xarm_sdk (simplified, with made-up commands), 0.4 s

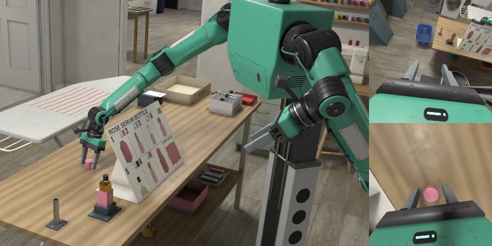R 601 -424 24, 23 12 -97, 45 -89 0, 60. L 398 476 492, 54 -50 -68, -68 -74 0, 60. Camera 976 1334 923, -39 -85 -36, -92 39 7
right.set_servo_cartesian([601.0, -424.2, 23.8, -179.9, -15.1, 26.7])
right.set_gripper_position(463)
left.set_servo_cartesian([398.5, 476.1, 491.6, 179.9, -47.4, -42.4])
left.set_gripper_position(466)

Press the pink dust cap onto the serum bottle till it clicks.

right.set_servo_cartesian([600.8, -424.1, 23.0, -180.0, -15.2, 26.8])
right.set_gripper_position(185)
left.set_servo_cartesian([398.3, 476.0, 491.6, 179.9, -47.5, -42.3])
